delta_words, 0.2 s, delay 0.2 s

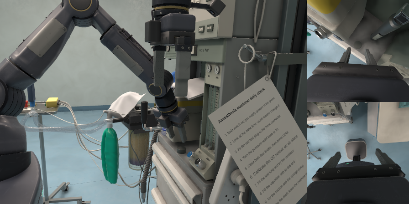R 30 59 441, 0 100 0, 29 0 -96, 110. L 92 290 779, 31 89 33, 73 0 -69, 44. Camera 360, 0 21 98, 100 -2 0

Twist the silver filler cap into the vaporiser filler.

R tipaway 0 L right 1 down 7 away 2
